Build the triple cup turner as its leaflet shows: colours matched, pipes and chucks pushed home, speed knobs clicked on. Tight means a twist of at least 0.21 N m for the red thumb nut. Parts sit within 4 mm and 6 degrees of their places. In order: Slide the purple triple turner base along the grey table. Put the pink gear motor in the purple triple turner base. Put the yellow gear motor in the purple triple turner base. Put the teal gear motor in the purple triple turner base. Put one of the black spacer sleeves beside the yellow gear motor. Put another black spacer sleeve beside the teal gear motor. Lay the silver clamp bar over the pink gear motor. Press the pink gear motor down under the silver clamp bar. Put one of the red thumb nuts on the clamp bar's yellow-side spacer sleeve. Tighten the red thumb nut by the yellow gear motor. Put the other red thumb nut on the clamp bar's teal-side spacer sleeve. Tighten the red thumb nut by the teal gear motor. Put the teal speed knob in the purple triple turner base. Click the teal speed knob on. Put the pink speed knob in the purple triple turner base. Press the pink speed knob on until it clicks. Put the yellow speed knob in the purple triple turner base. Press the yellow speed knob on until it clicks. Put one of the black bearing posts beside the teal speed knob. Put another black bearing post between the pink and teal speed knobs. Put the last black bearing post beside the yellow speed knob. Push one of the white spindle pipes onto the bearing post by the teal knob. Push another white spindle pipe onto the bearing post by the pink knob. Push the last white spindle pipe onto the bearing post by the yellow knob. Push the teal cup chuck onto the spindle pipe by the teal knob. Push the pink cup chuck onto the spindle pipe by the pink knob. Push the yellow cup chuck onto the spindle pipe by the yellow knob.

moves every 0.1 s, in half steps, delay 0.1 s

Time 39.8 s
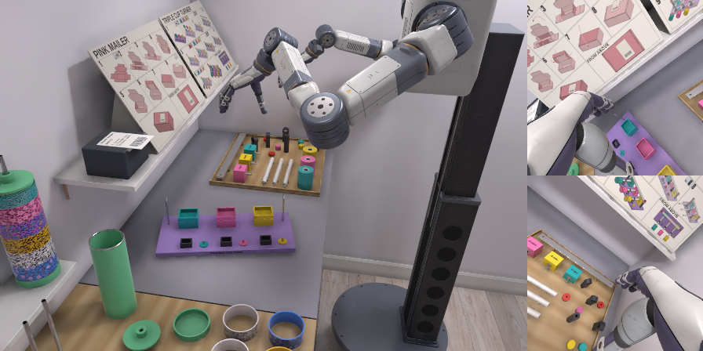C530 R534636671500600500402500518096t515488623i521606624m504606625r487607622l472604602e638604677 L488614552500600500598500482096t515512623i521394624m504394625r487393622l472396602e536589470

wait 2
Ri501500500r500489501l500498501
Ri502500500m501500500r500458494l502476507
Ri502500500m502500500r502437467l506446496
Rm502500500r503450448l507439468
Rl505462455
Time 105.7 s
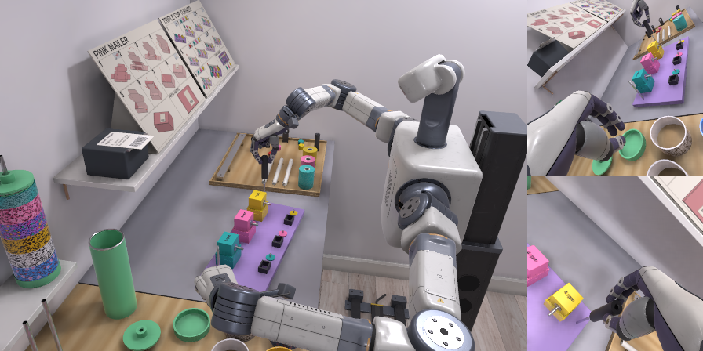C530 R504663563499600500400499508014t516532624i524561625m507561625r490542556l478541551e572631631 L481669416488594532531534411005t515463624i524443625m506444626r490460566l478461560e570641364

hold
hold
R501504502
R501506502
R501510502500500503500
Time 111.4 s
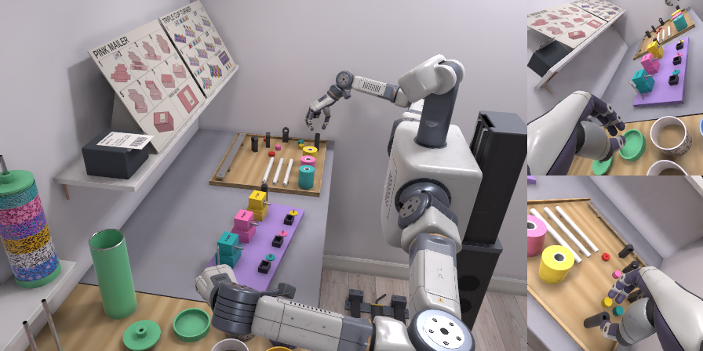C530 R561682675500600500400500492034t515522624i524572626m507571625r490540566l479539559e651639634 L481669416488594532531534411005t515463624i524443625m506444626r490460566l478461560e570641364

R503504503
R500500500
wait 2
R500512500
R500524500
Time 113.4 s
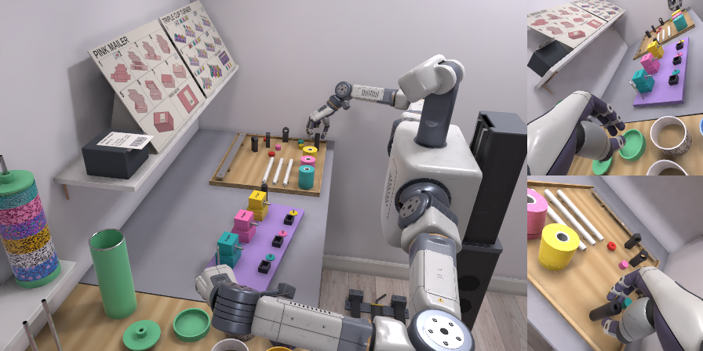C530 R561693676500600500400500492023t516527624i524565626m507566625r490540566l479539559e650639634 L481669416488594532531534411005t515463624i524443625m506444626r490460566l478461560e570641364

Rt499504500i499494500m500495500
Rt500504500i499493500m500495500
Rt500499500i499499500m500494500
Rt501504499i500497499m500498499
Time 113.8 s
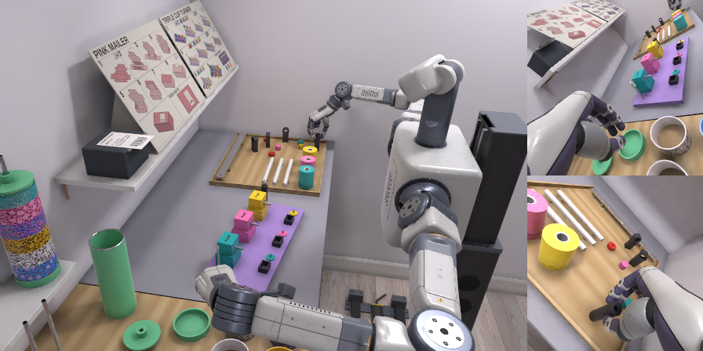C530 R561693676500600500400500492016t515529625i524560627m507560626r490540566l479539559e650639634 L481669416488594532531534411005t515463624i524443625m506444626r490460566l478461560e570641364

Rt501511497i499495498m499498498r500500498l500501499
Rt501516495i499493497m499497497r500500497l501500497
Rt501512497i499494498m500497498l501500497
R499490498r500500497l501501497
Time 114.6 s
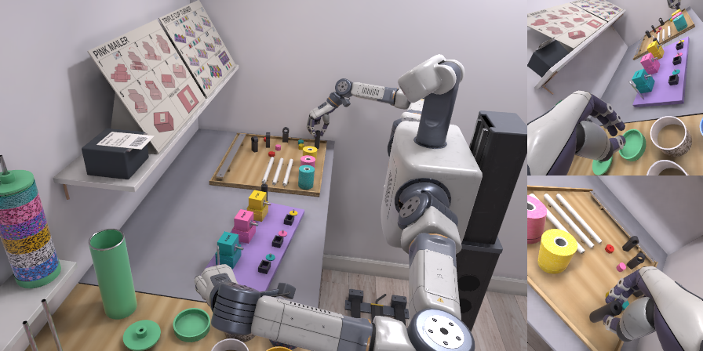C530 R561686676500600500400500492014t515531624i524560626m506560625r491540560l479539554e651638633 L481669416488594532531534411005t515463624i524443625m506444626r490460566l478461560e570641364

R478406451500498500500r500501498l500501498
R463430414
R450460386e503500500
R442482369498498501500t501512497i498492497m500494497r499501499l500501499e500502503
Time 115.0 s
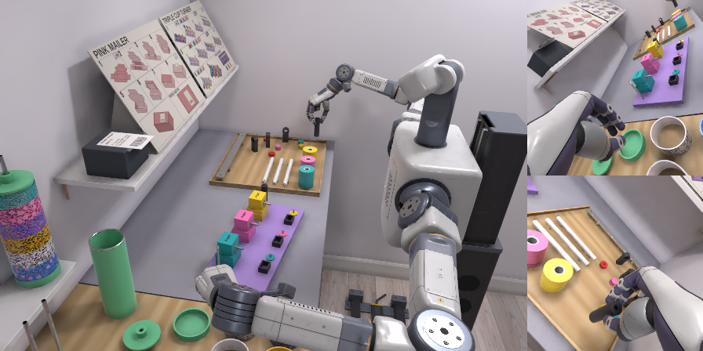C530 R556670665500600500400500491014t515531624i524560626m506560625r491541558l479540552e651637633 L481669416488594532531534411005t515463624i524443625m506444626r490460566l478461560e570641364

R438492362498498501500t501513496i498491497e487502506
R438492362t501514496r499501499l500501499e476498512
R438494362500498500500r500501499l500501499
R438492362
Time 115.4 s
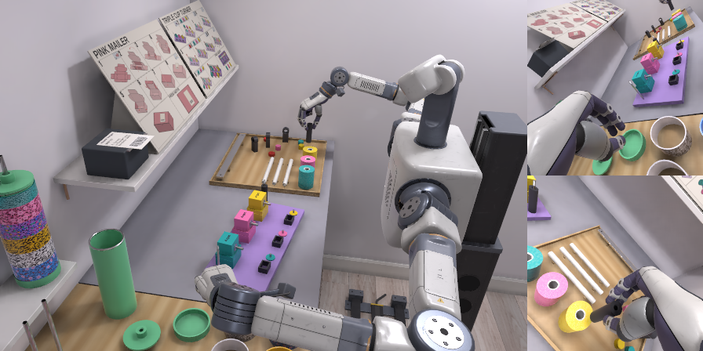C530 R545668640500600500400500490014t515531624i524560626m506560625r490542557l478541551e647637635 L481669416488594532531534411005t515463624i524443625m506444626r490460566l478461560e570641364

R438494362497498500500r500502499
R440492363497498500500
R440494363
R440492363500498500500t501513496
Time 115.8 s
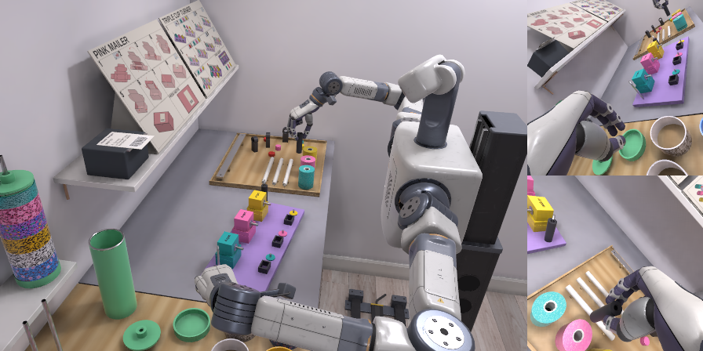C530 R534667614500600500401500489014t514531624i524560626m506560625r490543556l478542551e632636640 L481669416488594532531534411005t515463624i524443625m506444626r490460566l478461560e570641364

R440492363t501511497i499493498m500496499
R438492362498496501500t501513496i499492497m500495498e357496506
R438492362t501510498i499493498m500496499e349490492
R438492362t501511497i498493498m499496498e341486480
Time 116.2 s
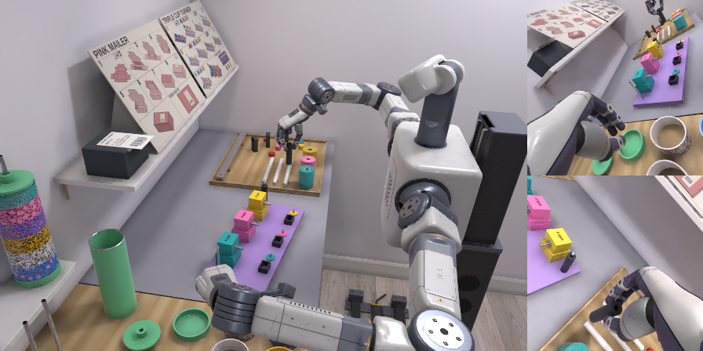C530 R522665588500600500401500487014t514531624i525559626m507560625r490543556l478542551e607636642 L481669416489594532531534411005t515463624i524443625m506444626r490460566l478461560e570640364

R440494363500498500500t502510497i498494498e340484466
R440492363
R440492363500498500500
R438492362
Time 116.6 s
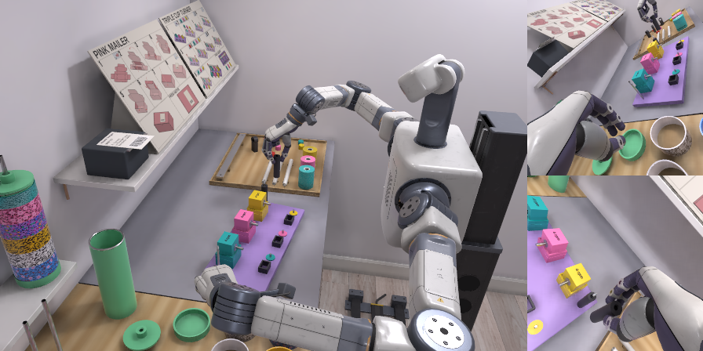C530 R511664563500600500401500486014t515530624i524560626m506560625r490543556l478542551e576633633 L481669416489594532531534411005t515463624i524443625m506444626r490460566l478461560e570641364

R440492363500498500500
R440492363e375476398
R440492363498498501500
R440492360500498503500
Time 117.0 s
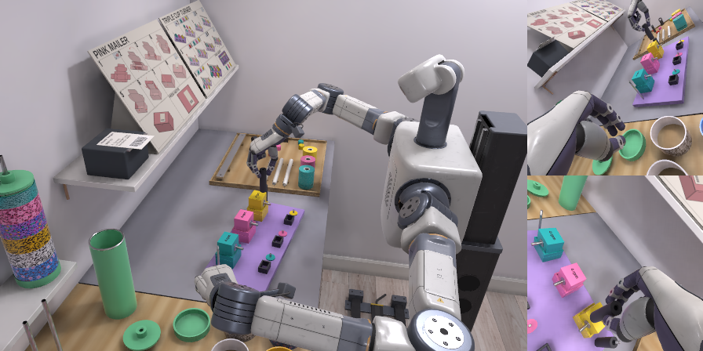C530 R499663537501600500401501485014t515530624i524560626m506559625r490543556l478542551e552629614 L481669416489594532531534411005t515463624i524443625m506444626r490460566l478461560e570641364

R441494362t501512497i499492498
R441494365500496500500t501514496i498491497m500495498e424482373
R441492365
R440490363
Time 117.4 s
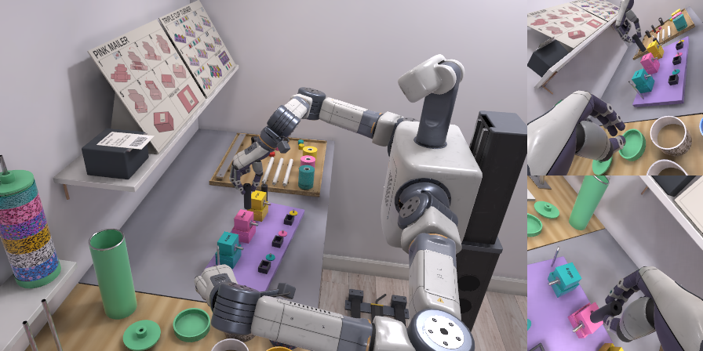C530 R488662511501600500401501484014t514531624i524559626m506559625r490543556l478542551e537626591 L481669416489594532531534411005t515463624i524443625m506444626r490460566l478461560e570641364

R440492363500498503500
R442494369e471486364
R448496383498498501500e487468376
R462502412e495474406
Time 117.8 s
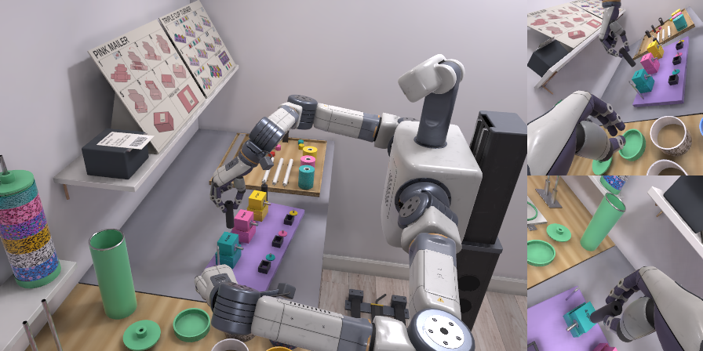C530 R477660486500600501402501482014t514531624i524559626m506559625r490543556l478542551e530623565 L481669416489594532531534411005t515463624i524443625m506444626r490460566l478461560e570641364

R474512446e499490442
R487518477
R493514495
R497504500
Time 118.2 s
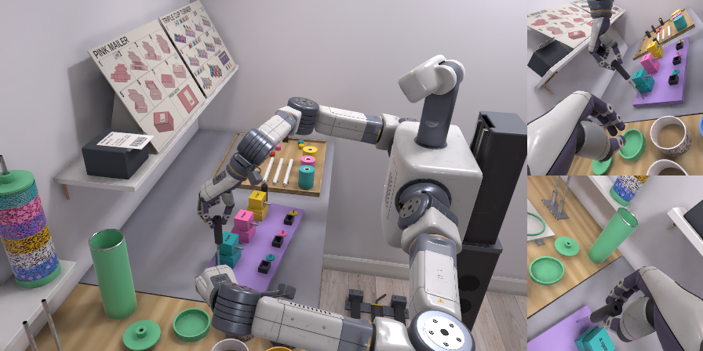C530 R472662476501600500402501482014t514531624i524559626m506559625r490543556l478542551e530622557 L481669416488594532531534411005t515463624i524443625m506444626r490460566l478461560e570641364

hold
hold
R501502502497500503500
R501506502494500505500
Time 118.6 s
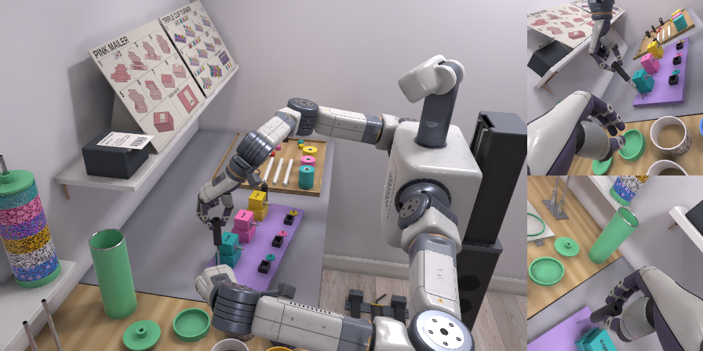C530 R472663476500600500402500482014t514531624i524559626m506559625r490543556l478542551e530622557 L481669416488594532531534411005t515463624i524443625m506444626r490460566l478461560e570641364

R501512502
R501516502
R500530500
R500546500
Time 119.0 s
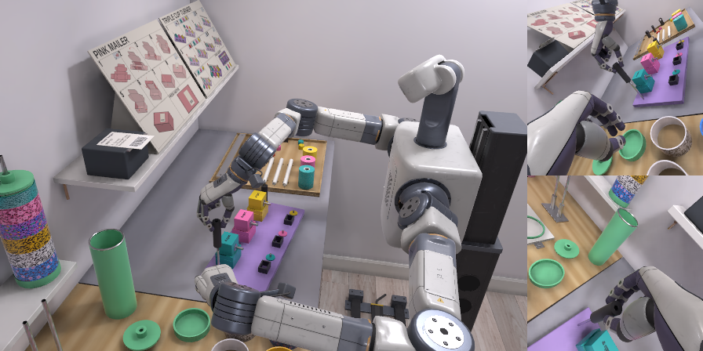C530 R473665476498600497402497482014t514531624i524559626m506559625r490543556l478542551e530624559 L481669416488594532531534411005t515463624i524443625m506444626r490460566l478461560e570641364

R500564500
R500576500
R500584500e497538503
R500582500
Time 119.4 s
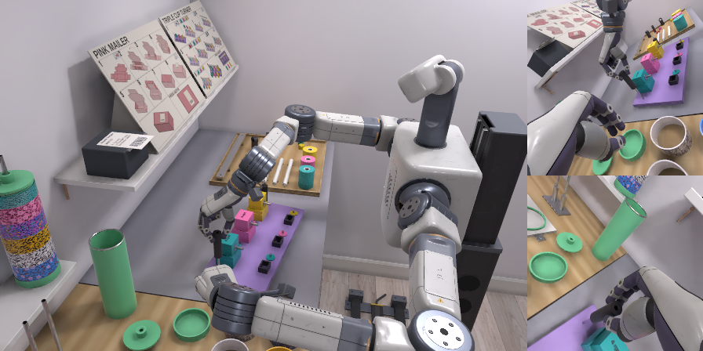C530 R472677476498600497402498482014t514531624i524559626m506559625r490543556l478542551e529632560 L481669416488594532531534411005t515463624i524443625m506444626r490460566l478461560e570641364

R500568500
R500550500
R500528500
hold
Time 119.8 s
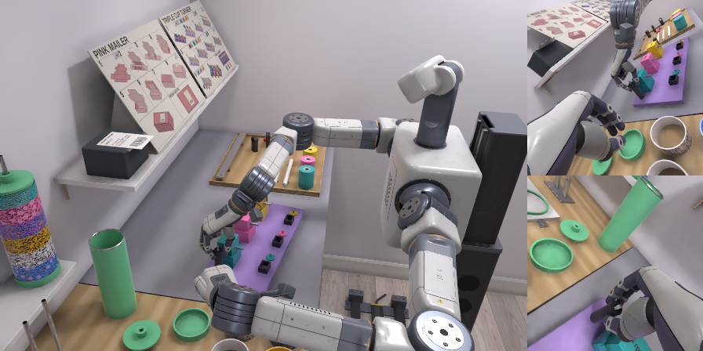C530 R472689476498600497402498482014t514531624i524559626m506559625r490543556l478542551e529637560 L481669416488594532531534411005t515463624i524443625m506444626r490460566l478461560e570641364

hold
hold
Rt501507498i499495498m500497499
Rt500501500i500499500m500499500
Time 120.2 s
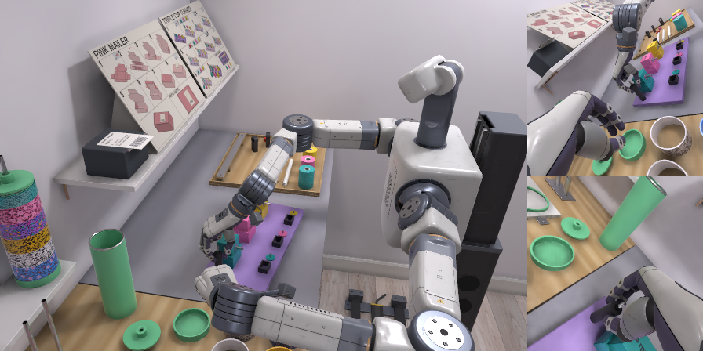C530 R473690476498600497402498482014t514530624i524560626m506560625r490543556l478542551e529637560 L481669416488594532531534411005t515463624i524443625m506444626r490460566l478461560e570641364

Rt500498500i500502500m500502500
Rt500496500i500504500m500504500
Rt500490500i500513500m500512500r500499502l500499501
Rt501489500i500514499m500514500r500498505l501497503
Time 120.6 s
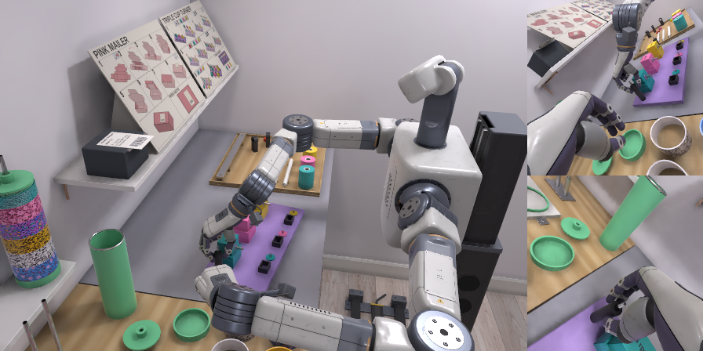C530 R473690476498600497402498482025t514525624i524565626m506565625r490543556l478542551e529637560 L481669416488594532531534411005t515463624i524443625m506444626r490460566l478461560e570641364

Rt501494500i500510499m500510500r500499504l500499504
Ri500503500r500497504l500499503
Rr500498504l501499505
hold
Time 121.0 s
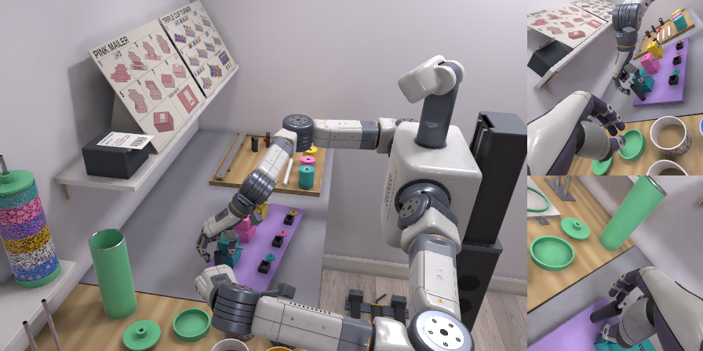C530 R473690476498600497402498482040t515519624i524575626m506575625r490540562l478539556e529637560 L481669416488594532531534411005t515463624i524443625m506444626r490460566l478461560e570641364

Rr500500502l501500504
Rr500500502
R500490500
R500470500r500500502
R499450511
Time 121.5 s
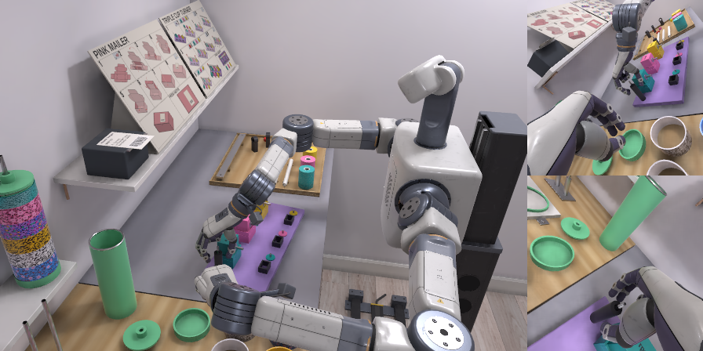C530 R473689476498600497402498482040t515519624i524574626m506575625r490540565l479539560e529636560 L481669416488594532531534411005t515463624i524443625m506444626r490460566l478461560e570641364

R499440534
R499452571499504498500e508470566
R499474609499506498500e513480595
R499496638502508499500e523492616
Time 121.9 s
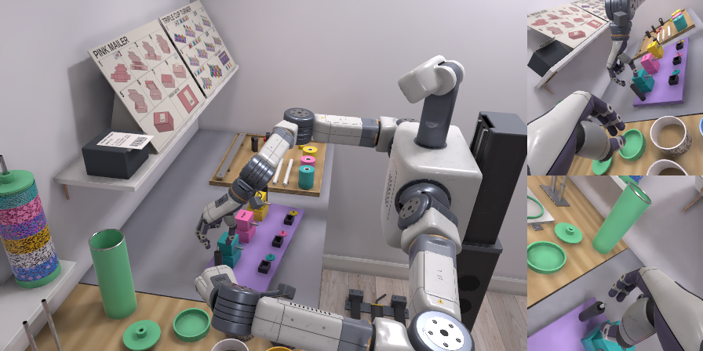C530 R472679484498600497401498483040t515519624i524574626m506575625r490540566l479539560e530631570 L481669416488594532531534411005t515463624i524443625m506444626r490460566l478461560e570641364

R498508652502508499500e532504624
R496506650502508499500e540504618
R498508649502508499500e547506614
R498506649502508499500e554508611
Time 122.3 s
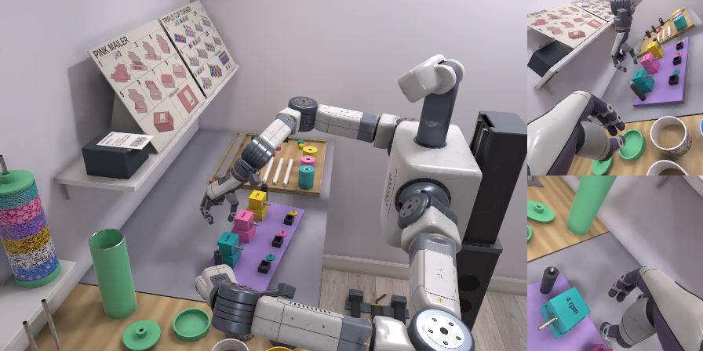C530 R472680512498600497401498489040t515519624i524574626m506575625r490540566l479539560e537632593 L481669416488594532531534411005t515463624i524443625m506444626r490460566l478461560e570642364

R498506649502508499500e561508605
R498506649500508500500e563504593
R499508651502508499500 Le500506500
R498506649502510499500
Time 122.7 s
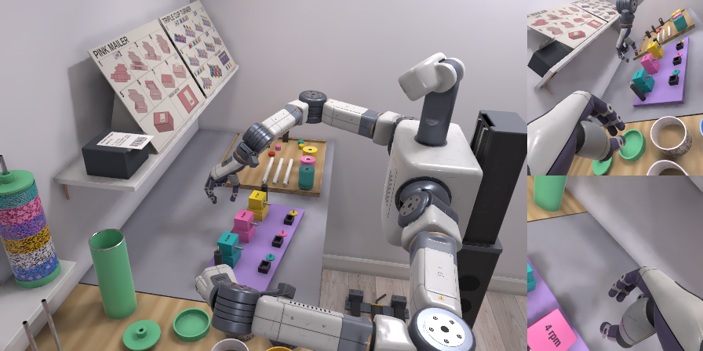C530 R472681540498600498400498494040t515519624i524574626m506575625r490540566l479539560e549633612 L481669416488594532531534411005t515463624i524443625m506444626r490460566l478461560e570642364

R497504650502510499500
R499508651500508500500
R498508652500508500500
R498508649502508499500
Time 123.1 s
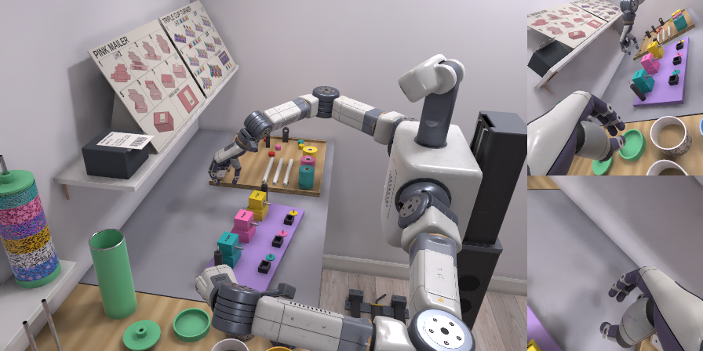C530 R471682568499600498400499499040t515519624i524574626m506575625r490540566l479539560e562635624 L481669416488594532531534411005t515463624i524443625m506444626r490460566l478461560e570641364

R497506647502508499500e559506540
R500506648502508499500e554504534
R499506651500510500500e548500528
R498508649501510502500
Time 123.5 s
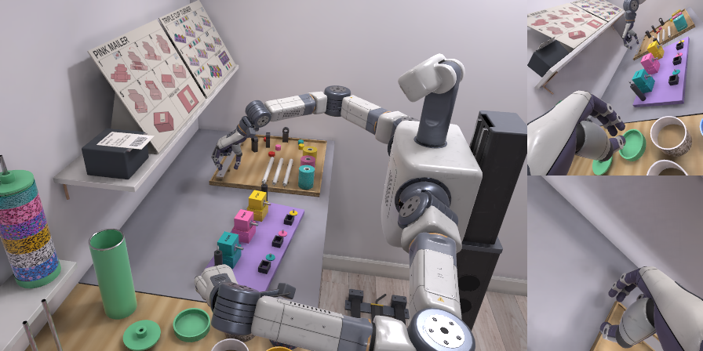C530 R471684596499600499400500505040t515519624i524574626m506575625r490540566l479539560e573636631 L481669416488594532531534411005t515463624i524443625m506444626r490460566l478461560e570640364

R496506650501508502500
R498506649503508500500
R498506649502508499500
R499506651502510499500e501504502
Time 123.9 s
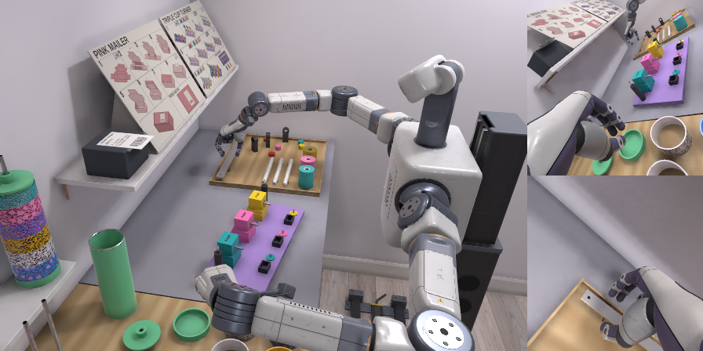C530 R471685625499600500401499510040t515519624i524574626m506575625r490540566l479539560e577638634 L481669416488594532531534411005t515463624i524443625m506444626r490460566l478461560e570641364

R497506647500508500500e491504495
R498514633501508502500e481504492
R498532605503508500500
R499546568
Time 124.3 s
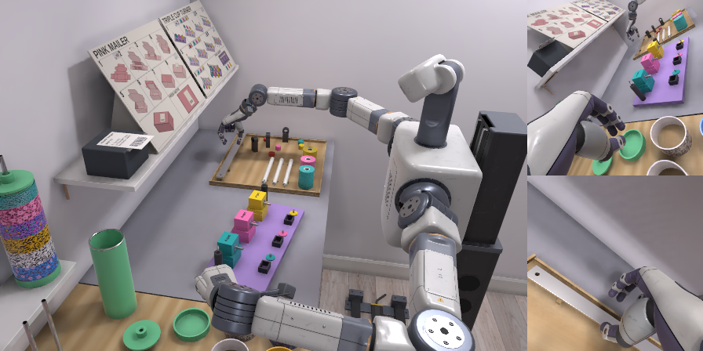C530 R471687651499600499401499516040t515519624i524574626m506575625r490540566l479539560e575639632 L481669416488594532531534411005t515463624i524443625m506444626r490460566l478461560e570641364

R498548533
R499536511501502502500
hold
hold
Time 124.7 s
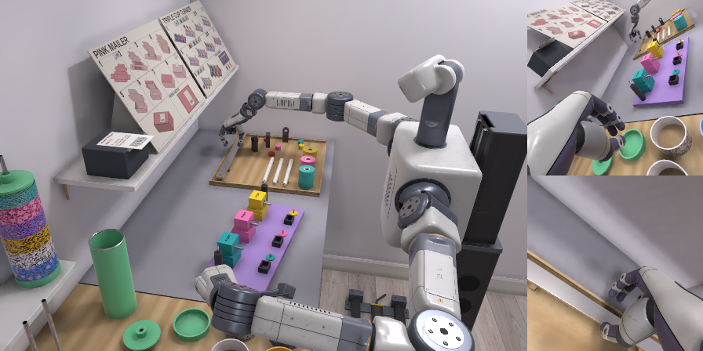C530 R470695658499600500402499518040t515519624i524574626m506575625r490540566l479539560e573642631 L481669416488594532531534411005t515463624i524443625m506444626r490460566l478461560e570641364

hold
R500514497
R499526498499500498500
R499542498
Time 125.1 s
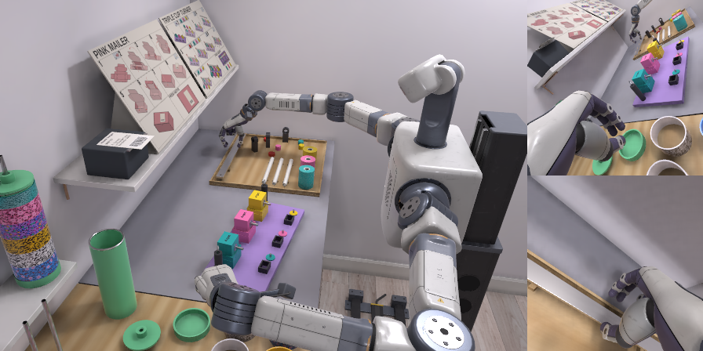C530 R470696657499600501402499518040t515519624i524574626m506575625r490540566l479539560e573643631 L481669416488594532531534411005t515463624i524443625m506444626r490460566l478461560e570641364

R499544498
R499542498
R500530500
R500516500
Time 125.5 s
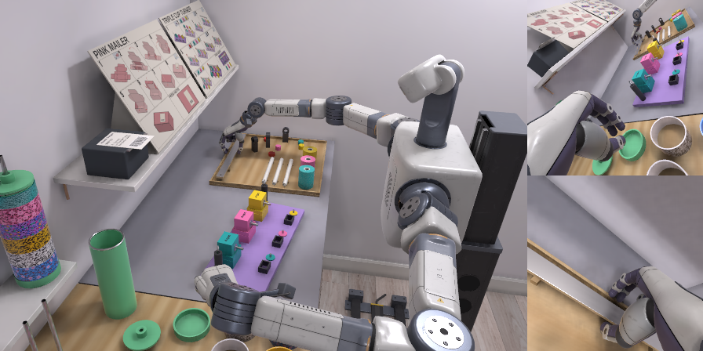C530 R470704657500600500402500518040t515519624i524574626m506575625r490540566l479539560e572646630 L481669416488594532531534411005t515463624i524443625m506444626r490460566l478461560e570641364

hold
hold
hold
Rt500505500i500494500m501495500
hold
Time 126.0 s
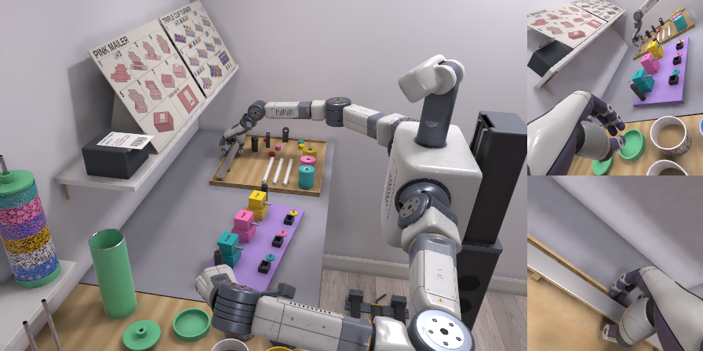C530 R470705657500600500402500518040t515519624i524574626m506575625r490540566l479539560e572647630 L481669416488594532531534411005t515463624i524443625m506444626r490460566l478461560e570641364

Ri500493499m500495500
Rt500504500i500493499m500495500
Ri500494500m500495500
Rt500504500i500501500m500495500
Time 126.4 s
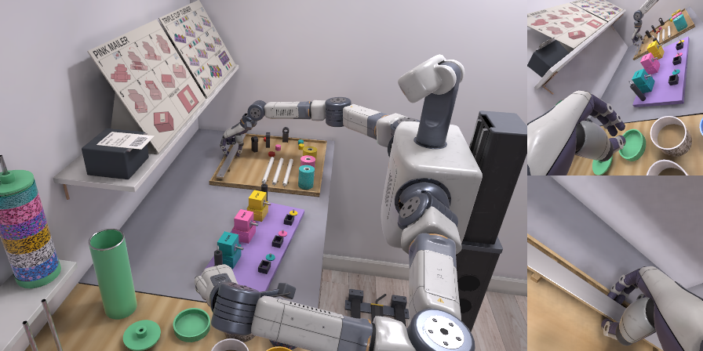C530 R470705657500600500402500518027t515525624i524566625m506568625r490540566l479539560e572647630 L481669416488594532531534411005t515463624i524443625m506444626r490460566l478461560e570641364

Rt500499500m500495500
Rt500501500i500497500m500499500
Rt501510498i499492499m500496498r500501499l500500499
Rt502519495i499489497m499493496r500500497l500500497
